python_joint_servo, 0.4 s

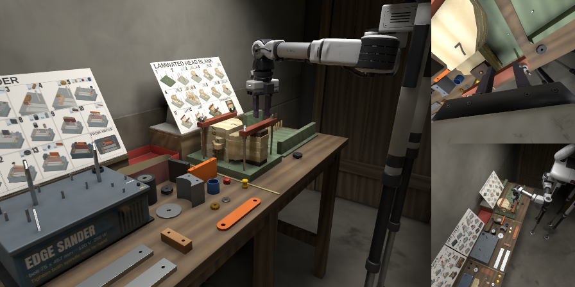R joints -107 96 86 118 83 91 7, 533 315 995, 1 0 -100, -32 -95 0, 40. Torso joints 688. Base. Camera -42 1202 1248, 63 -70 -33, -75 -67 -2
arm.servo_j([-1.859, 1.670, 1.495, 2.059, 1.451, 1.585, 0.120])
arm.gripper.move(0.040)
torso.move(0.688)
base.move(0.000, 0.000, 0.000)

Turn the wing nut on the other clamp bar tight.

arm.servo_j([-1.872, 1.685, 1.493, 2.149, 1.435, 1.567, -0.168])
